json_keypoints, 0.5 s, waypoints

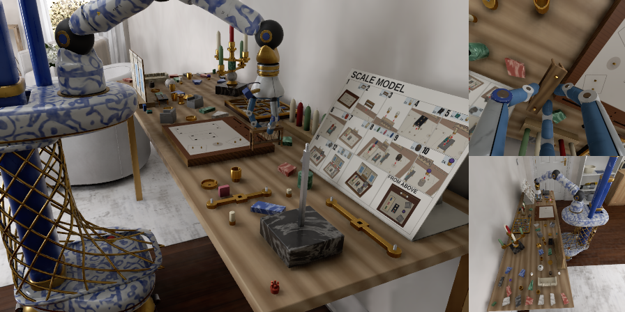R 521 -393 870, 0 -1 -100, 5 100 -1, 25, tips 0 -22 147, 17 11 146, -17 11 146. Base. Camera 39 -1302 1231, 35 84 -40, 92 -39 0
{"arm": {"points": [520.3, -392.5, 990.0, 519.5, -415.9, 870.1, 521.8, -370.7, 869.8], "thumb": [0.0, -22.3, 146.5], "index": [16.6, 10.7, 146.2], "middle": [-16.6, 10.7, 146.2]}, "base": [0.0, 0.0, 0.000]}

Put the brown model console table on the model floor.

{"arm": {"points": [525.9, -349.8, 1006.4, 520.4, -364.6, 886.5, 531.0, -336.5, 886.3], "thumb": [0.0, -10.6, 141.4], "index": [14.4, 3.0, 143.8], "middle": [-14.4, 3.0, 143.8]}, "base": [0.0, 0.1, 0.000]}
